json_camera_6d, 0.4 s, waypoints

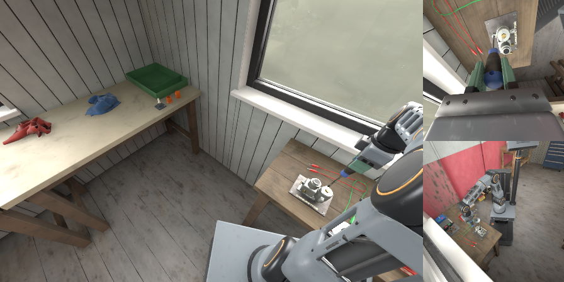R 480 75 513, 1 65 76, -73 53 -44, 31. Base. Head 12 49. Camera 1476, 0 -66 -75
{"arm": {"position": [0.480, 0.075, 0.513], "rotation": [0.685, 0.551, -0.477, -0.729, 0.527, -0.437], "gripper": 0.031}, "base": [0.000, 0.000, 0.000], "head": [0.209, 0.855]}

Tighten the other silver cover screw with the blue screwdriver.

{"arm": {"position": [0.476, 0.078, 0.517], "rotation": [-0.217, 0.740, -0.637, -0.976, -0.159, 0.148], "gripper": 0.022}, "base": [0.000, 0.000, 0.000], "head": [0.208, 0.855]}
